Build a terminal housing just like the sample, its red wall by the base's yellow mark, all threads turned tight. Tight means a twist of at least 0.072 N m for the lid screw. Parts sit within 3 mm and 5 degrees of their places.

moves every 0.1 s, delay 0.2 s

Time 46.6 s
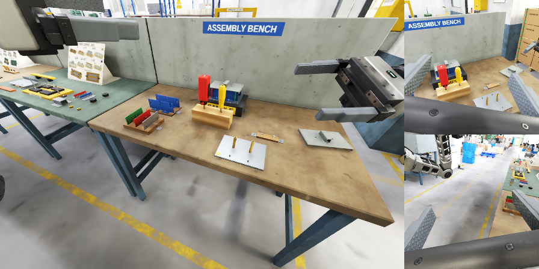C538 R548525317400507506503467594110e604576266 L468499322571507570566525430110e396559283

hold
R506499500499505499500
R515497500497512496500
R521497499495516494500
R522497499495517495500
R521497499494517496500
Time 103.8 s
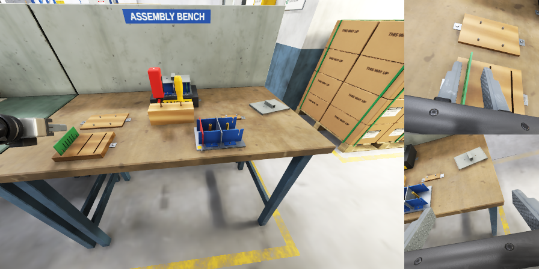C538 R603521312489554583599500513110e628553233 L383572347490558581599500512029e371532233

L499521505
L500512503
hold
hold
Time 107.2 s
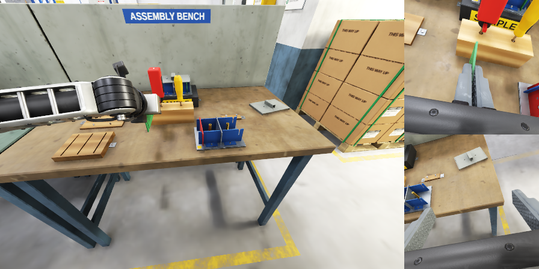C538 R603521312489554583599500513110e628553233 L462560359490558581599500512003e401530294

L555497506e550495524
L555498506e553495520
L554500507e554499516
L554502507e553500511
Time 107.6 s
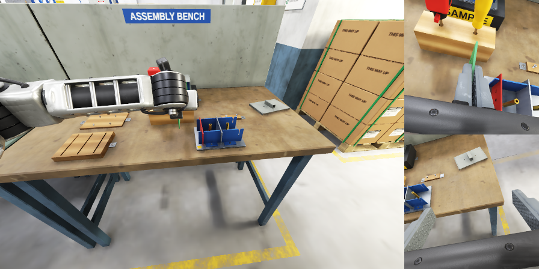C538 R603520312489554583599500513110e628552233 L486558362490558581599500512003e423528306

L554503506
L555504506
L554505506
L549508505
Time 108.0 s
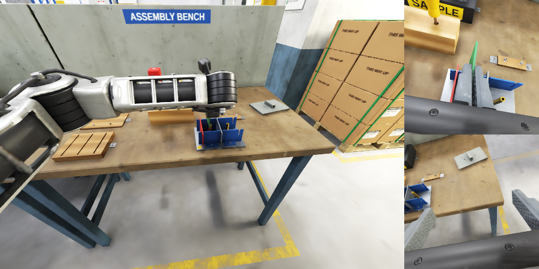C538 R603521312489554583599500513110e628553233 L510560366490558581599500512003e447529309

L541508505
L527506503
L512503502
hold
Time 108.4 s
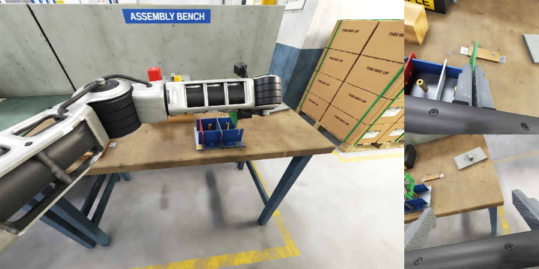C538 R603521312489554583599500513110e628553233 L530563368490558581599500512003e466531306

L499500500
hold
hold
L500505500500499500500
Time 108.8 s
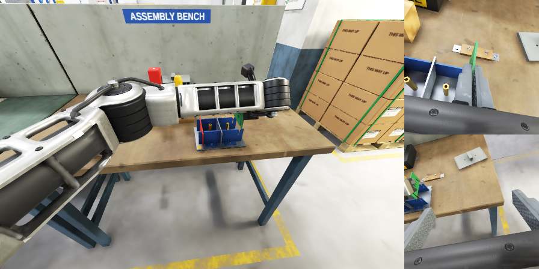C538 R603521312489554583599500513110e628553233 L532564368491558581599500512003e467531306

L500511499
L500518499
L500521500
L499520500
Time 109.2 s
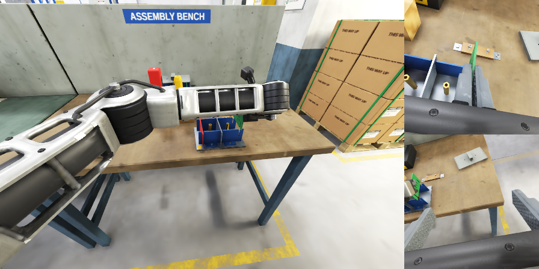C538 R603521312489554583599500513110e628553233 L531567368490558581599500512003e467534306

L500517499
L500515500
L500515500
L500512500
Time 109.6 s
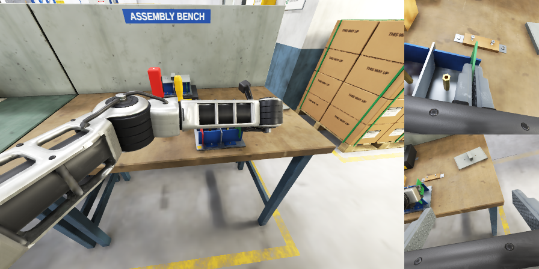C538 R603521312489554583599500513110e628553233 L531575368490558581599500512003e467538306

L500509500
hold
L500501500
hold
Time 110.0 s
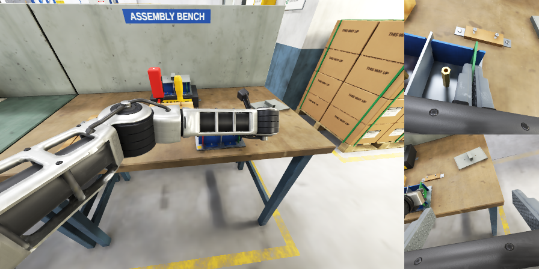C538 R603521312489554583599500513110e628553233 L531580368490558581599500512003e468540305

hold
L500501500499500500524
hold
L500501500500500500500
hold
L500496500
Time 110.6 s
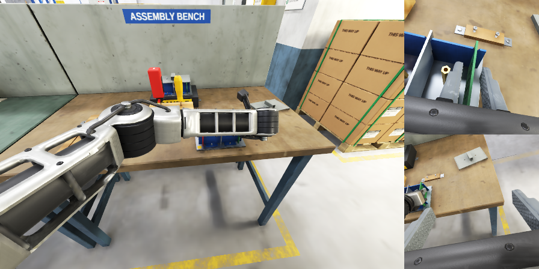C538 R603521312489554583599500513110e628553233 L531581368490558581599500512027e468540305

L500489500
L500483500
L500478500
L492473498500502500500
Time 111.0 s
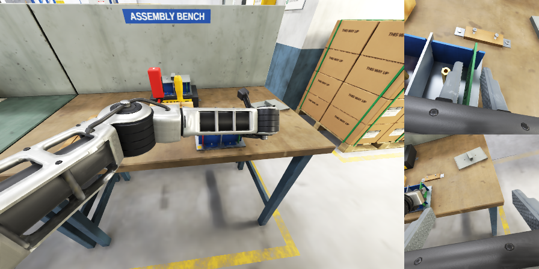C538 R603521312489554583599500513110e628553233 L531577368490558581599500512027e467538306

L477470494500505500500
L463474491500508500500
L455482488501510500500
L451489485501510500500
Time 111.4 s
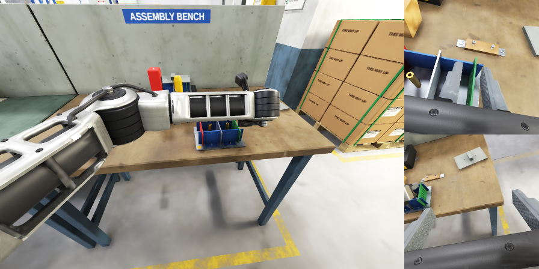C538 R603521312489554583599500513110e628553233 L525566366494558581600500507027e453532309

L450491484500511500500
L450492484500511500500e432493486
L450493483501511500500
L451494482501511500500
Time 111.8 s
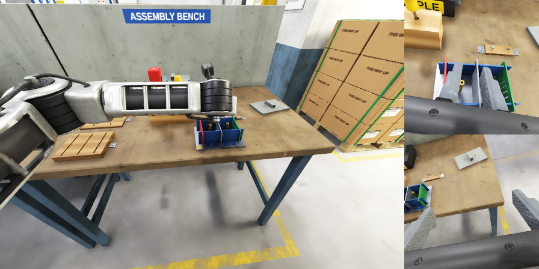C538 R603521312489554583599500513110e628553233 L503560359508557582600500490027e424529306

L451494482500511500500
L451494482500510500500
L451495481500510500500
L451496480500511500500e448500441
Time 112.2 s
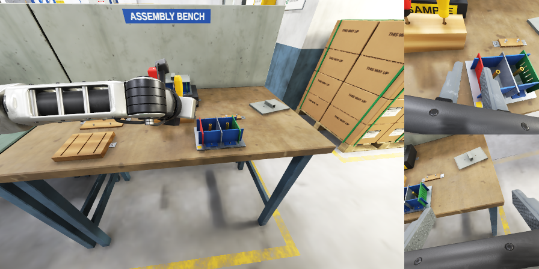C538 R603521312489554583599500513110e628553233 L482557351522556580597500474027e396529290

L451497479500511500500e454499434
L451497479501510500500
L451498479500510500500
L455498480500509500500
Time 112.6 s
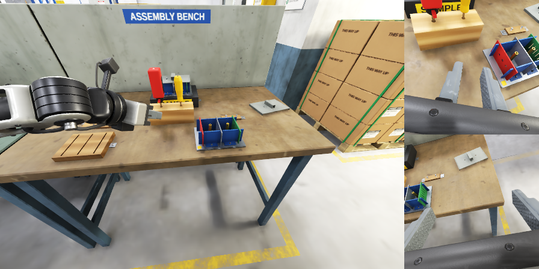C538 R603521312489554583599500513110e628553233 L457555341536555575590500457027e376530262

L463498484501508500500
L475499489501506500500
L489500495
L498501499
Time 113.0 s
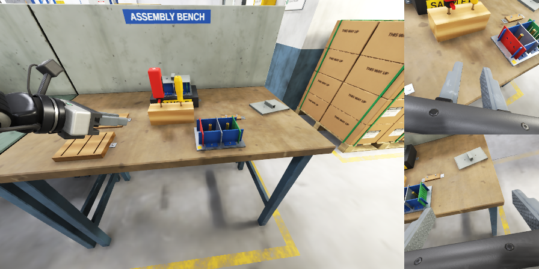C538 R603521312489554583599500513110e628553233 L442554334544554571585500447027e371532239

hold
hold
B505500500
B517500500
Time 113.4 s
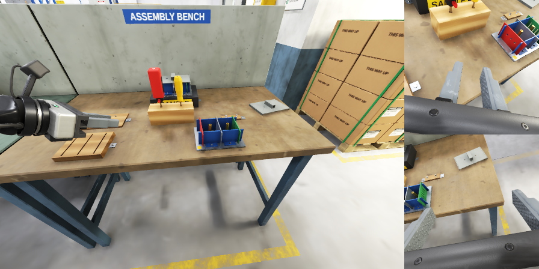C538 R603521312489554583599500513110e628553233 L441554333545554571584500446027e371532238

B533500499
B544500498
B547500498
B541500499
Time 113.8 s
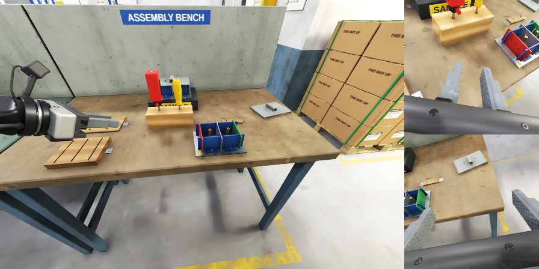C538 R603521312489554583599500513110e628553233 L441554333545554571584500446027e371532238

B527500500
B510500500
hold
hold
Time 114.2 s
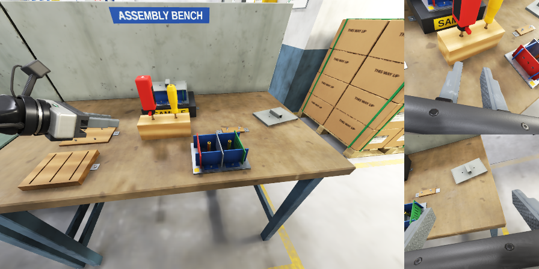C539 R603521312489554583599500513110e628553233 L441555333545554571584500446027e371532238

hold
hold
hold
hold
